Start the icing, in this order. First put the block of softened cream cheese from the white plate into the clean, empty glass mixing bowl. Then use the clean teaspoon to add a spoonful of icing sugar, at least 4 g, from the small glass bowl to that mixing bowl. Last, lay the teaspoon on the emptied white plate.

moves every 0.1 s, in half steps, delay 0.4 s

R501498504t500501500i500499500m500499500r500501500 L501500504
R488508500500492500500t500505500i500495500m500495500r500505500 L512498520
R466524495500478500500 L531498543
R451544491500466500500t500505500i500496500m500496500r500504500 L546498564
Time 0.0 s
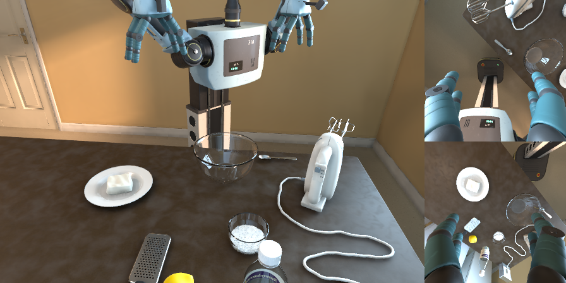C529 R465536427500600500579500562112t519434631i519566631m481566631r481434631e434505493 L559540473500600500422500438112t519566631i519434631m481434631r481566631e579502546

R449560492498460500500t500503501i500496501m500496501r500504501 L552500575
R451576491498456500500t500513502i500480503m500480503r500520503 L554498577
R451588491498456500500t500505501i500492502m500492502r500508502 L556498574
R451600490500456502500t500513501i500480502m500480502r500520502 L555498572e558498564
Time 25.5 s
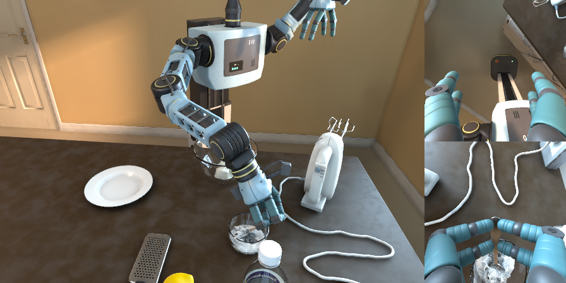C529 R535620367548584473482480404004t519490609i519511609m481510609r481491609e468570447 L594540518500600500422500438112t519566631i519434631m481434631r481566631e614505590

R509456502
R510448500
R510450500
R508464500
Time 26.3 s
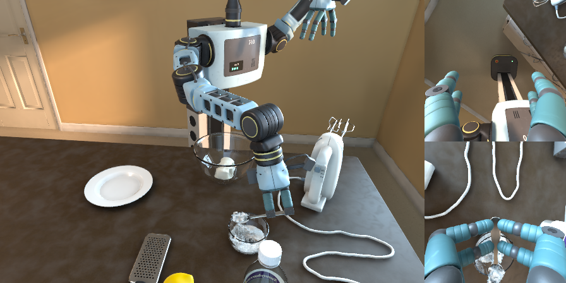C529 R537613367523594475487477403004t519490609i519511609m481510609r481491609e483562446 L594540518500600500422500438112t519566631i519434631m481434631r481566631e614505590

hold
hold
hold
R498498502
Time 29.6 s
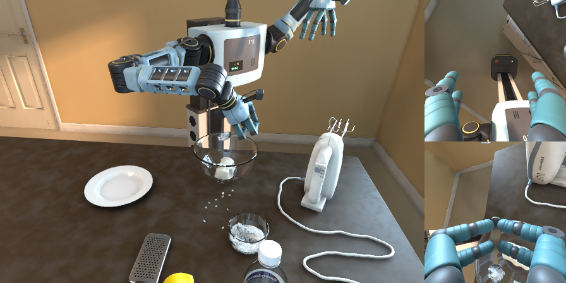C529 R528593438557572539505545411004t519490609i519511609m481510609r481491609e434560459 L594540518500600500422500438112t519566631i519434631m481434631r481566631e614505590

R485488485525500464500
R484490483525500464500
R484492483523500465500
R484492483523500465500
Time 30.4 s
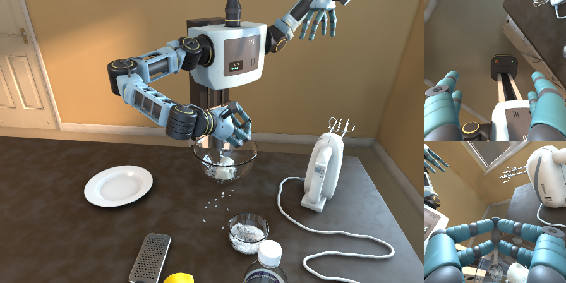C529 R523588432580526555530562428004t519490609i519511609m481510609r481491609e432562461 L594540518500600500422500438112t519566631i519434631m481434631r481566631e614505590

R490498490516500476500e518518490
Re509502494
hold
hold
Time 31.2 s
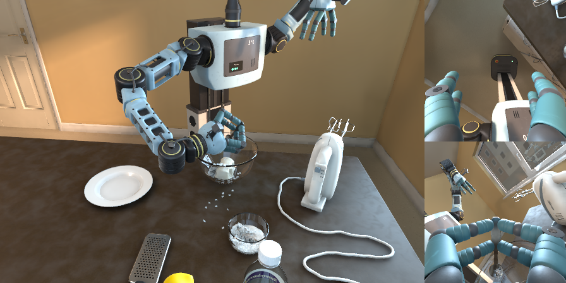C529 R519587427582490556549564440004t519490609i519511609m481510609r481491609e437568459 L594540518500600500422500438112t519566631i519434631m481434631r481566631e614505590

hold
hold
hold
hold
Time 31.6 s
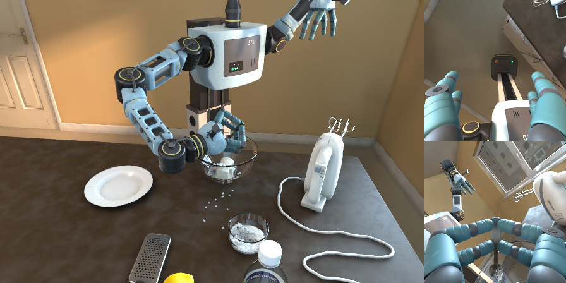C529 R519587427582489556549564440004t519490609i519511609m481510609r481491609e437568459 L594540518500600500422500438112t519566631i519434631m481434631r481566631e614505589

hold
hold
hold
hold
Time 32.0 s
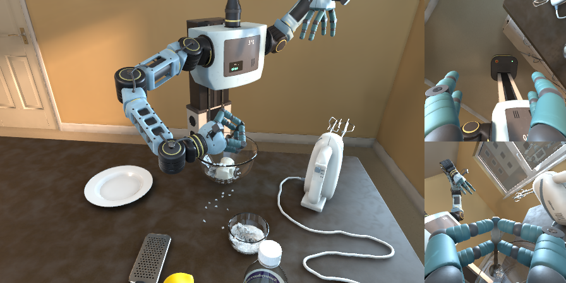C529 R519587427582490556549564440004t519490609i519511609m481510609r481491609e437568459 L594540518500600500422500438112t519566631i519434631m481434631r481566631e614505590

R491494498506500491500
R482488491514500481500
R475486487519500474500
R474484485519500472500
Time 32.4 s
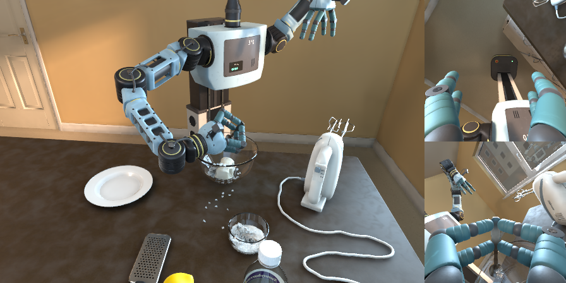C529 R519587427582490556549564440004t519490609i519511609m481510609r481491609e437568459 L594540518500600500422500438112t519566631i519434631m481434631r481566631e614505590

R476484484519500472500
R477484486519500472500
R477484488521500471500
R477484488519500472500
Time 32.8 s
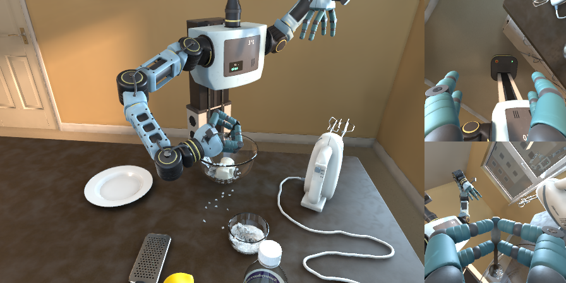C529 R516585425580475555556563446004t519490609i519511609m481510609r481491609e438570458 L594540518500600500422500438112t519566631i519434631m481434631r481566631e614505590

R484490493513500481500
R491494498
hold
hold
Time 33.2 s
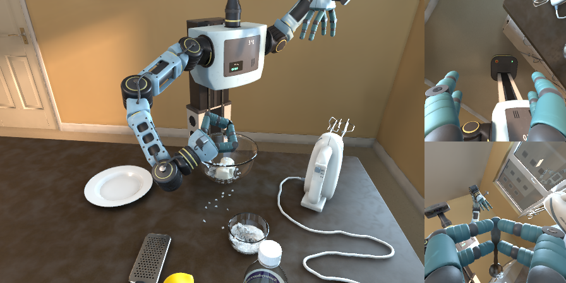C529 R511582421574455550567558453004t519490609i519511609m481510609r481491609e441574457 L594540518500600500422500438112t519566631i519434631m481434631r481566631e614505590

R501498504500500498500
hold
hold
hold
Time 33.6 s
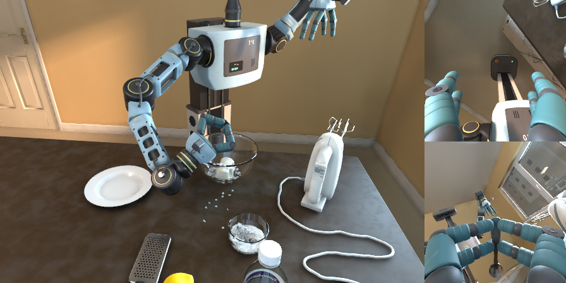C529 R509581420571449548570555455004t519490609i519511609m481510609r481491609e442576457 L594540518500600500422500438112t519566631i519434631m481434631r481566631e614505590

hold
R486488501494504511500
R471480500486506523500
R461482498480510531500
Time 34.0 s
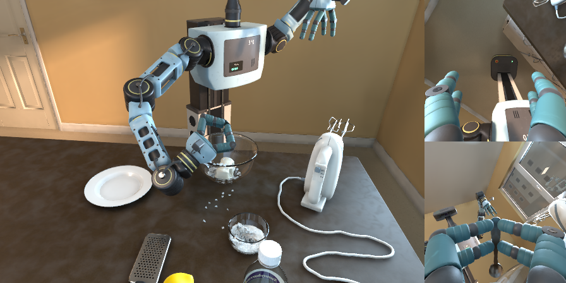C529 R510581420571448548571555455004t519490609i519511609m481510609r481491609e442576457 L594540518500600500422500438112t519566631i519434631m481434631r481566631e614505590

R459490498479510535500
R459500498477510537500
R456504497477510537500
R454510495479512537500
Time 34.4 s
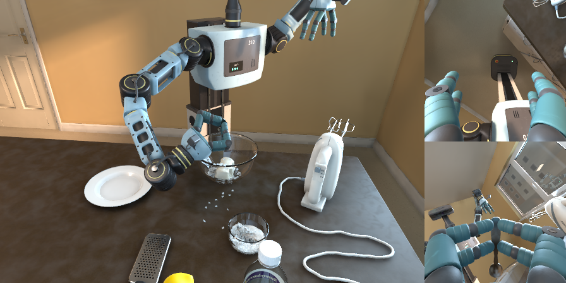C529 R507579420576457549565558451004t519490609i519511609m481510609r481491609e439573458 L594540518500600501422500438112t519566631i519434631m481434631r481566631e614505589

R452512495479512537500
R448516496479512539500
R446520497479510539500
R444524497482510540500
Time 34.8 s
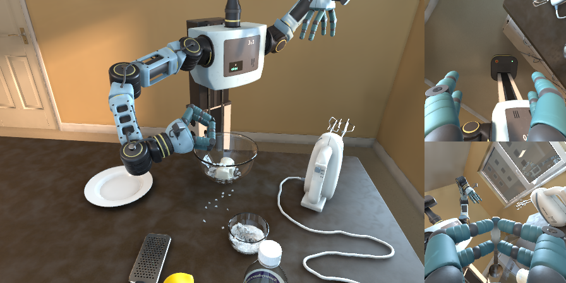C529 R499580419586482548547563438004t519490609i519511609m481510609r481491609e432565462 L594540518500600500422500438112t519566631i519434631m481434631r481566631e614505590

R444528495482510540500
R444530495482512540500
R442532495484512540500
R442534495484512540500
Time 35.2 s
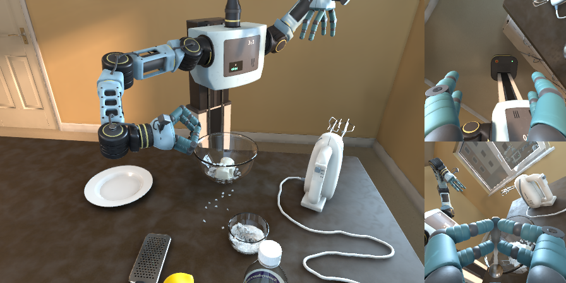C529 R490584417590509542527564428004t519490609i519511609m481510609r481491609e426558466 L594540518500600500422500438112t519566631i519434631m481434631r481566631e614505590

R442538495484510542500
R442540495486510542500
R442540495486510542500
R442540495486512542500
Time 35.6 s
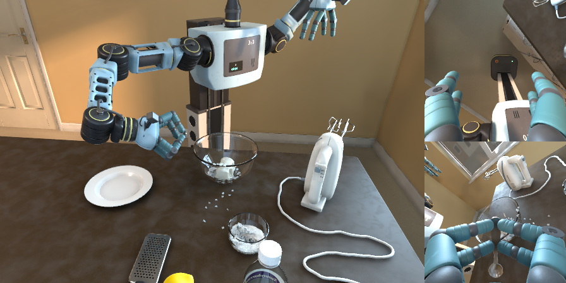C529 R479591415588536532505560420004t519490609i519511609m481510609r481491609e422553471 L594540518500600500422500438112t519566631i519434631m481434631r481566631e614505589

R444542495486512544500
R446544497488512543500
R448544496488510543500m500487490r500511491
R450544496488510543500
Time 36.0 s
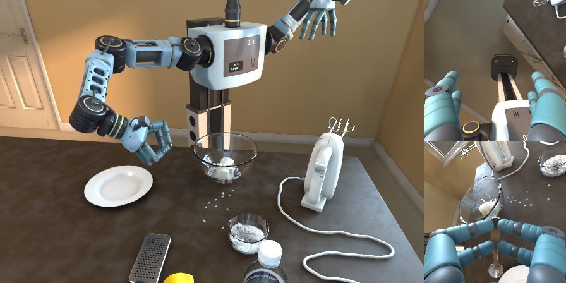C529 R468599414577560523486551415004t519490609i519511609m481510609r481491609e419548475 L594540518500600500422500438112t519566631i519434631m481434631r481566631e614505589

R452542495490512543500
R454542495490512543500
R458542496490512543500
R463542497492512542500
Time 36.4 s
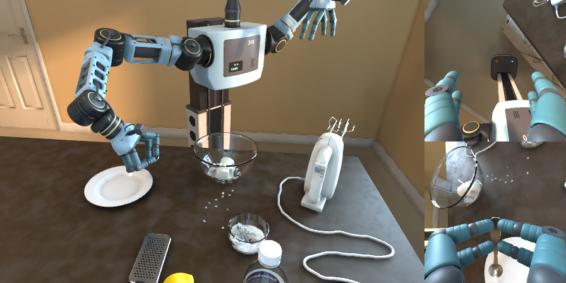C529 R458608412560579513467538413004t519490609i519511609m481510609r481491609e418543479 L594540518500600500422500438112t519566631i519434631m481434631r481566631e614505589

R467540499493512544500
R471538498495510544500
R473538499494510542500
R477540498495508534500
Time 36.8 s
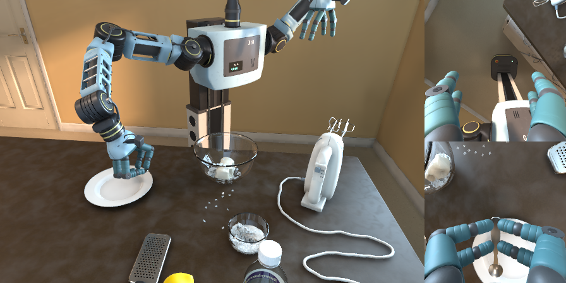C529 R448617411534594503451521415004t519490609i519511609m481510609r481491609e419539480 L594540518500600500422500438112t519566631i519434631m481434631r481566631e614505589

R482540500495506526500
R488528502497504515500
R495512503
hold
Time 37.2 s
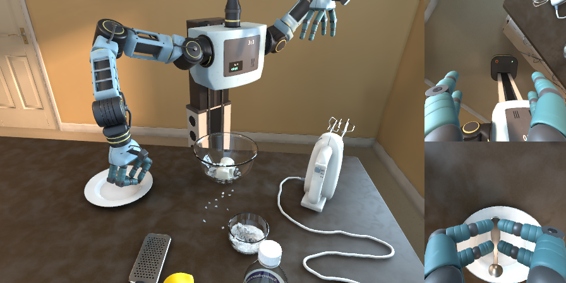C529 R442625410509600499443504418004t519490609i519511609m481510609r481491609e420537478 L594540518500600500422500438112t519566631i519434631m481434631r481566631e614505589

hold
hold
hold
hold
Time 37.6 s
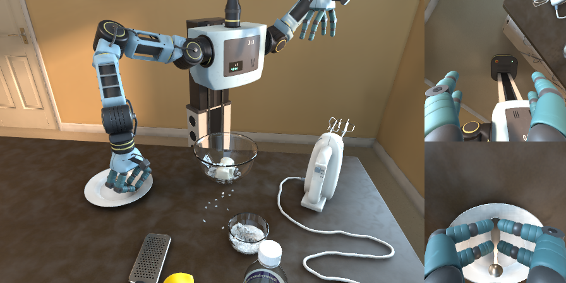C529 R441629410503600498441500419004t519490609i519511609m481510609r481491609e421538476 L594540518500600500422500438112t519566631i519434631m481434631r481566631e614505589

R500498500
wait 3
R501498504
R501502504
R499504504
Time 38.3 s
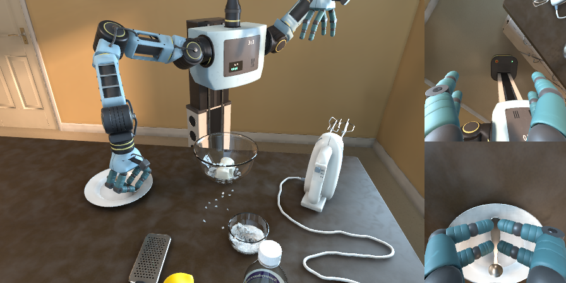C529 R441629409503600497441500419004t519490609i519511609m481510609r481491609e421538476 L594540518500600500422500438112t519566631i519434631m481434631r481566631e614505589

R499508504
R498508502502500500500
R500510502
R500510502
R501510504
R501508504
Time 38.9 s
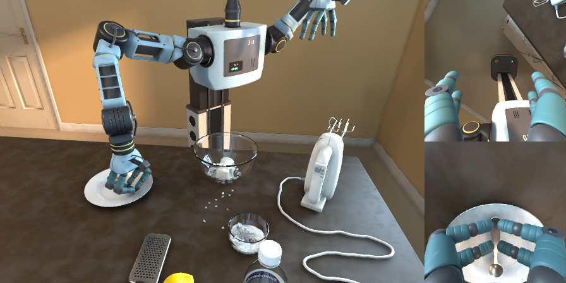C529 R441630409503600498441500419004t519490609i519511609m481510609r481491609e421538476 L594540518500600500422500438112t519566631i519434631m481434631r481566631e614505589

R501508504
R500498502
hold
hold
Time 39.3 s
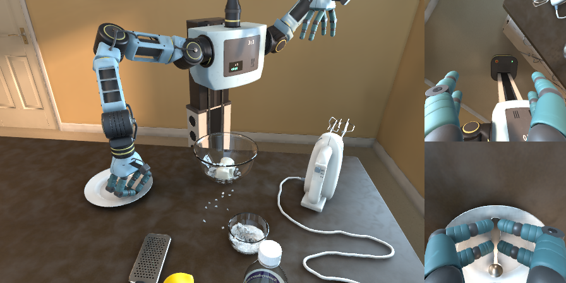C529 R441632409503600498441501419004t519490608i519511609m481510609r481491609e421540475 L594540518500600500422500438112t519566631i519434631m481434631r481566631e614505589

hold
hold
hold
R499498504t500506496i500491494m500491494r500508495
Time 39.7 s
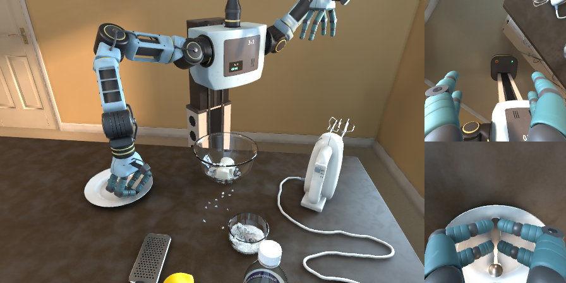C529 R441632409503600498441501419004t519490608i519511609m481510609r481491609e421540475 L594540518500600500422500438112t519566631i519434631m481434631r481566631e614505589

Rt500501499i500498499m500498499r500502499
Rt500498500i500502500m500502500r500498500
Rt500496500i500504500m500504500r500496500
Rt500493500i500508500m500507500r500492500
Rt500488501i500511500m500512500r500487500
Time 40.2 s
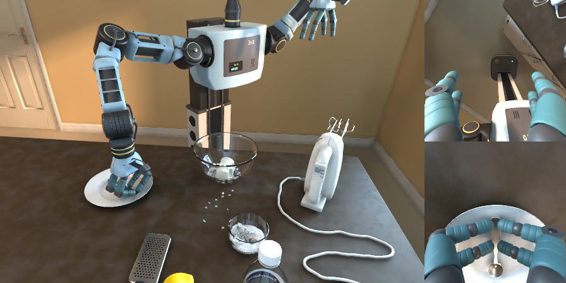C529 R441632409503600498441501419004t519490608i519511609m481510609r481491609e421540475 L594540518500600500422500438112t519566631i519434631m481434631r481566631e614505589

hold
Rm500506500r500493500
hold
hold
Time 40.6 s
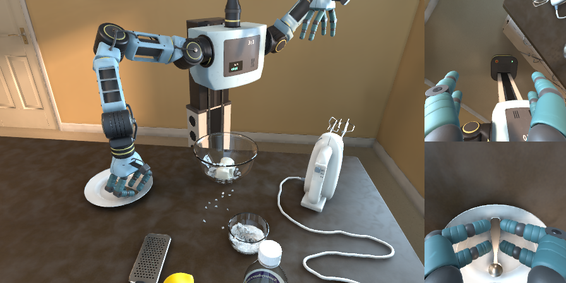C529 R440632410503600498441501419014t519485608i519516609m481515609r481486609e421540475 L594540518500600500422500438112t519566631i519434631m481434631r481566631e614505589

R500494502
R500480502
R500462502
R501436504
R503414504
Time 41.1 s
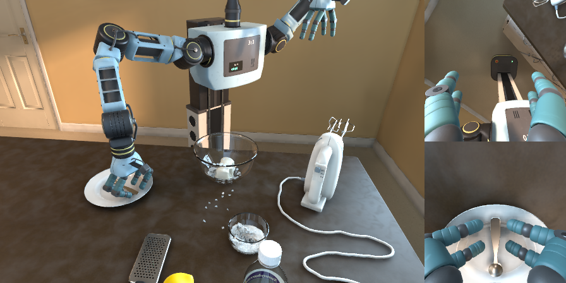C529 R440632410503600498441501419030t519477609i519523609m481523610r481477609e421540475 L594540518500600500422500438112t519566631i519434631m481434631r481566631e614505589

R501398504
R500392502
R500390502
R501402504
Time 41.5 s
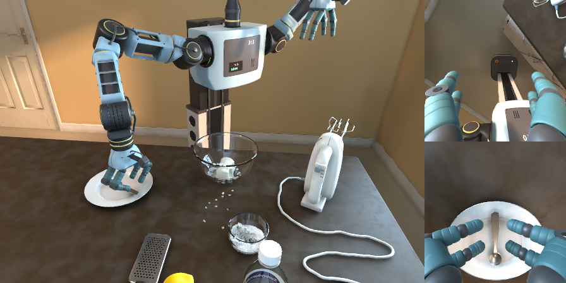C529 R440624409503600498441500419030t519477609i519523609m481523610r481477609e421537477 L594540518500600501422500438112t519566631i519434631m481434631r481566631e614505589

R501436504
hold
hold
hold
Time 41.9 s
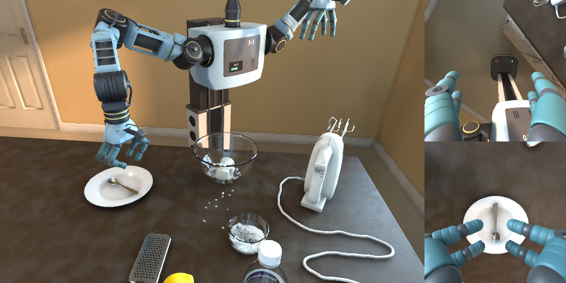C529 R441605409503600498441500419030t519477609i519523609m481523610r481477609e421530482 L594540518500600500422500438112t519566631i519434631m481434631r481566631e614505589

hold
hold
hold
hold
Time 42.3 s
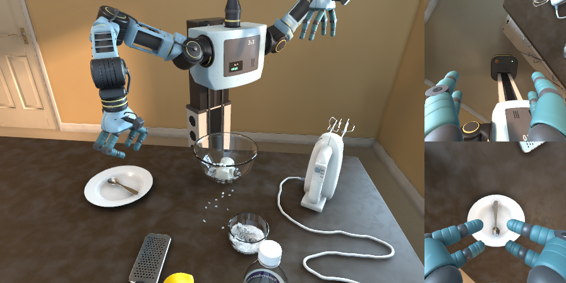C529 R441600410503600498441500419030t519477609i519523609m481523610r481477609e421528483 L594540518500600500422500438112t519566631i519434631m481434631r481566631e614505589

hold
hold
hold
hold
